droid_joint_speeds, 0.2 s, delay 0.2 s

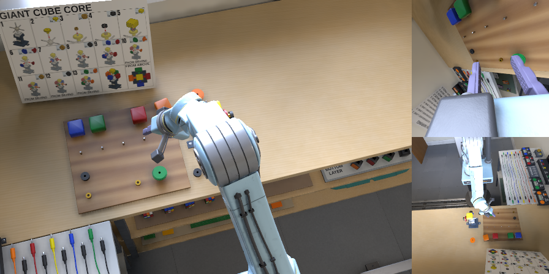R joints -16 41 -11 108 67 42 -54, 597 173 177, 25 52 -82, -19 -80 -57, 50. Torso joints 553. Base. Camera 82 234 1336, 36 -16 -92, -28 -96 6

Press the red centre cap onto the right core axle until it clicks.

[-0.30, 0.71, -0.50, -1.13, -0.98, 0.60, 0.84, 0.31, 0.001, 0.000, 0.000, 0.00]
